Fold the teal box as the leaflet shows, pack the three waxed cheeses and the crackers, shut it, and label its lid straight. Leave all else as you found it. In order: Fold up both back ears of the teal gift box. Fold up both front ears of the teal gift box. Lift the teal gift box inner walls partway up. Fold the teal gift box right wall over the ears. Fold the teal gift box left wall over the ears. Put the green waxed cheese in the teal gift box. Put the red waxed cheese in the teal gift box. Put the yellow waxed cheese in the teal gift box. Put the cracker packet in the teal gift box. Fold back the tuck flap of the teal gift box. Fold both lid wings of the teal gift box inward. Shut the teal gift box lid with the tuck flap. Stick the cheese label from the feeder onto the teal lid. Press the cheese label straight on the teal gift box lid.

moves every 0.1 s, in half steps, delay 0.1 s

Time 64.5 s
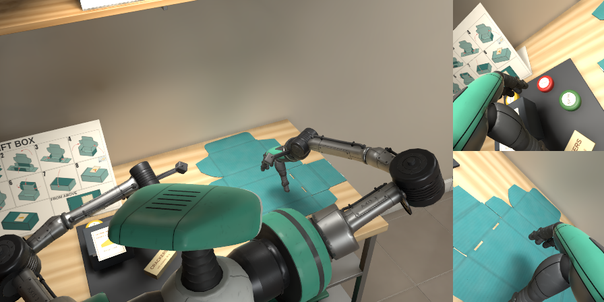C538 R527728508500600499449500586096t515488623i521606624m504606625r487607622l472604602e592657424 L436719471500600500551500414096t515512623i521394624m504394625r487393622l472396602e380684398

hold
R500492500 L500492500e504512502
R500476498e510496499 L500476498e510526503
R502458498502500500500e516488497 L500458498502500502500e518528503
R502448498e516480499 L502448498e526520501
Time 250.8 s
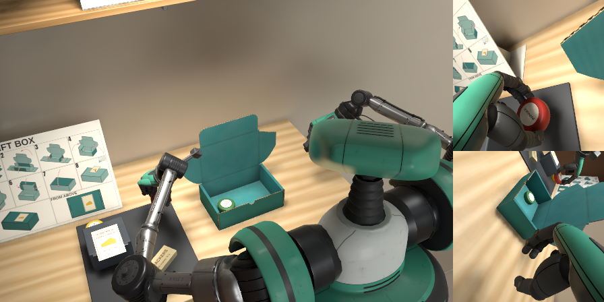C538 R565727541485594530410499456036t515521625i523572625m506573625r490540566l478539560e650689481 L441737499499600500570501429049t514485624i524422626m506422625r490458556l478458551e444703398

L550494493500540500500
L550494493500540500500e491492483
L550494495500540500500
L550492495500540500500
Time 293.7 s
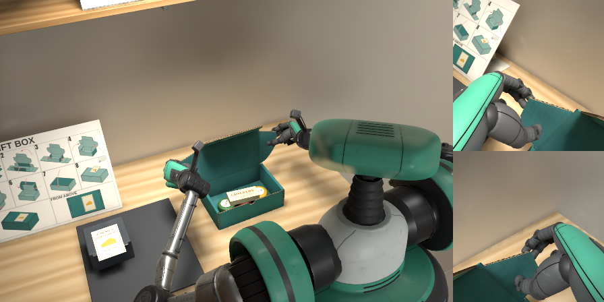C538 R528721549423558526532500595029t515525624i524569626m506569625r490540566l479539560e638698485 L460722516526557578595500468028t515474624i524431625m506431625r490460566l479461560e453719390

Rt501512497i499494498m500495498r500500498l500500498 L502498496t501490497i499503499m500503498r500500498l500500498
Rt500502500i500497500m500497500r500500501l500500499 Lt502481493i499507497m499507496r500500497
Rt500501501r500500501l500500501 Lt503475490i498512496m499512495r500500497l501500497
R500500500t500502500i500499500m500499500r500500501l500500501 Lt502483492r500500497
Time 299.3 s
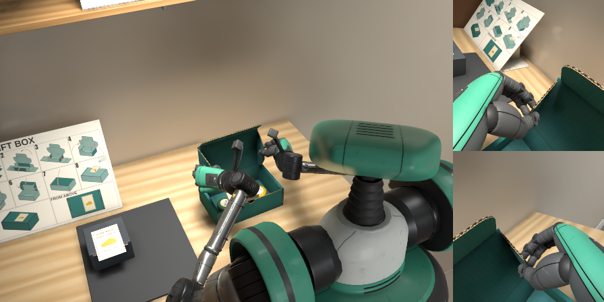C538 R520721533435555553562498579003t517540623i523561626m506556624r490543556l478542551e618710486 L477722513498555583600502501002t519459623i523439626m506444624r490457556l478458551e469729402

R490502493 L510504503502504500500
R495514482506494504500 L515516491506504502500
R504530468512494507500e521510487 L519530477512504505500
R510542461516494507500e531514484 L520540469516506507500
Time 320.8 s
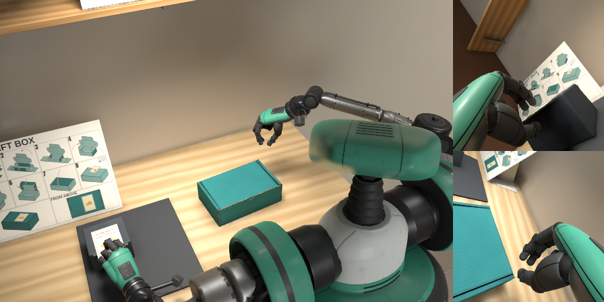C538 R522716538483598505405482527011t515534625i523559625m507559625r490541566l478539559e628680493 L412742450442546567525589461023t515472625i523434626m506434626r490460566l479461560e440681348

Lt500495500i500507499m500506500
Lt500495500i500506500m500506500
Lt500495500i500505500m500506500
Lt500495500i500502500m500506500
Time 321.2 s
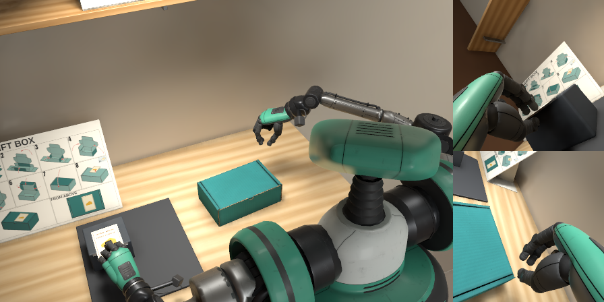C538 R522716538483598505405482527011t515534625i523559625m507559625r490541566l478539559e628680493 L412742450442546567525589461007t515465625i523444626m506442626r490460566l479461560e440681348

Lt500495500i500500499m500506500
Lt500499499i500502499m500501499
L500500500t501494498i499505499m500503498r500500499l500500499
Lt501489496i499507498m500506496r500500497l501500497
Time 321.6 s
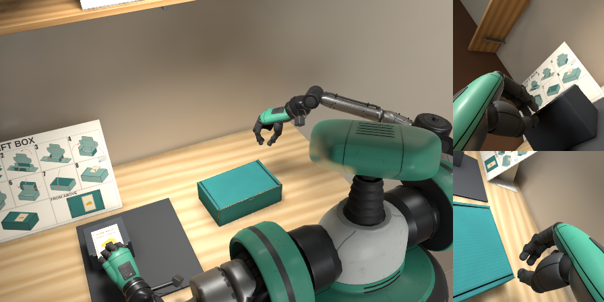C538 R522716538483598505405482527011t515534625i523559625m507559625r490541566l478539559e628680493 L412742449442546568525589461002t515462625i524445625m506446627r490460566l479461560e440681348

Lt501487495i499507497m500507496
Lr500500497l501499497
Lt501489496r500500497
Lt501490497i498507498r500500497l500500498
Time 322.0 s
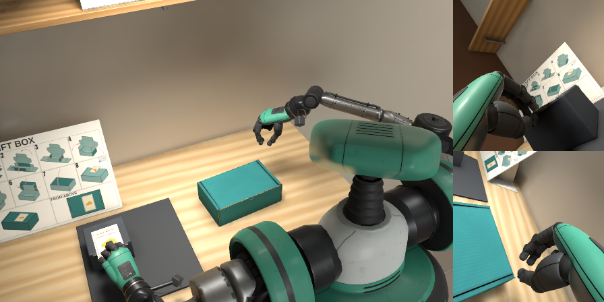C538 R522716538483598505405482527011t515534625i523559625m507559625r490541566l478539559e628680493 L412741450442546568525589462000t515459624i524446625m507446625r490460563l479461556e440681348

Lr500500497l500500498
Lr500500497l500500498
Lr500499497l500499498
Ll500499498
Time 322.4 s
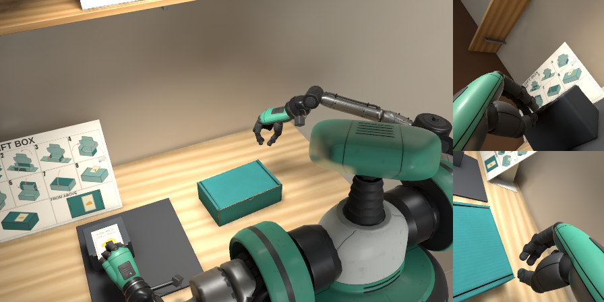C538 R522716538483598505405482527011t515534625i523559625m507559625r490541566l478539559e628680493 L412741450442546568525589462000t515459624i524446626m507446625r490460559l479460554e440681348

hold
Lr500499499l500499499
hold
L500492500
L502472500r499499499
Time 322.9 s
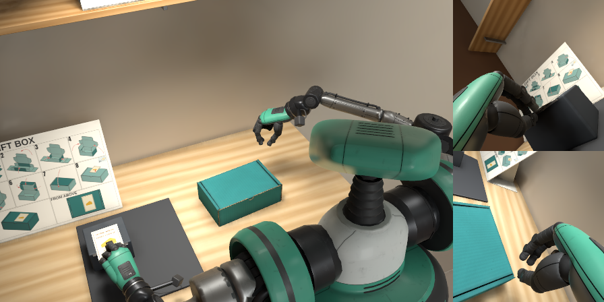C538 R522716538483598505405482527011t515534625i523559625m507559625r490541566l478539559e628680493 L412741450442546568525589462000t515459624i524446626m507446625r490459557l478458551e440681348

L502446498
L504424498t501490496i498507497m499507497r500499499
L504408498
L502402500
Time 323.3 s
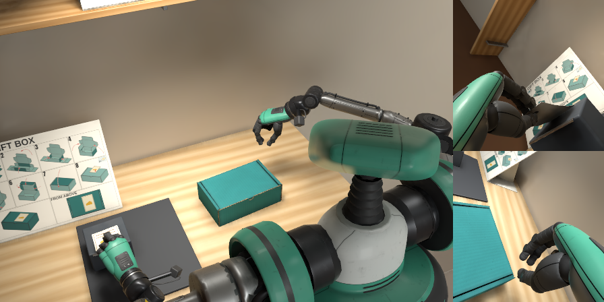C538 R522716538483598505405482527011t515534625i523559625m507559625r490541566l478539559e628680493 L412730449442546568526589461000t515459624i523448625m507448625r490458556l478458551e440671348

L500422500i499505498
L500458500
hold
hold
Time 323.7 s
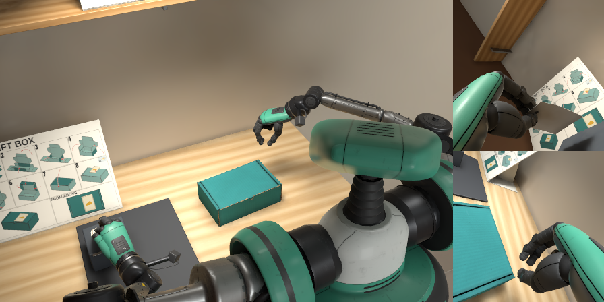C538 R522716538483598505405482527011t515534625i523559625m507559625r490541566l478539559e628680493 L412717450443546568526589461000t515459624i523448625m507448625r490457556l478458551e442657347

hold
hold
L539498526
L577496552502500502500
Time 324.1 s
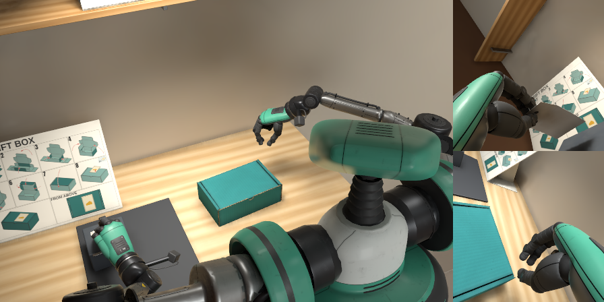C538 R522716538483598505405482527011t515534625i523559625m507559625r490541566l478539559e628680493 L412717450442546568525589461000t515459624i523448625m507448625r490457556l478458551e442657347

L598494566
L596494566502498502500
L596492566502498502500
L597494564504500502500
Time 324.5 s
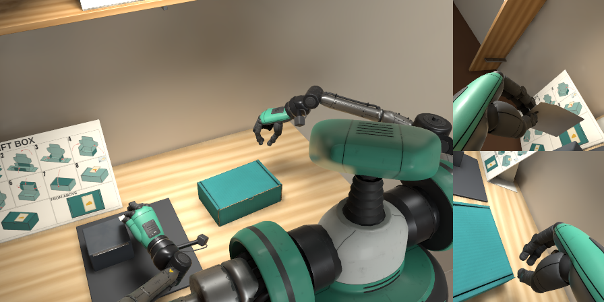C538 R522716538483598505405482527011t515534625i523559625m507559625r490541566l478539559e628680493 L431716463441545567525589463000t515459624i523448625m507448625r490457556l478458551e439674349

L597492564504500502500
L594494565504500504500e531634562
L594496565e540620574
L594500565504500502500e547606583
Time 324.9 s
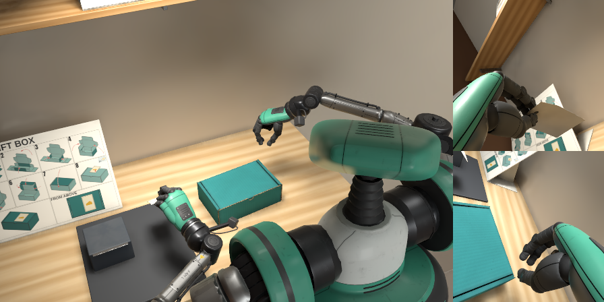C538 R522716538483598505405482527011t515534625i523559625m507559625r490541566l478539559e628680493 L450715477439542567524590465000t515459624i523448625m507448625r490457556l478458551e443703358

L594504565e557594587
L594506565504500502500e563580590
L594508565e567566590
L594510565502500502500e571554588
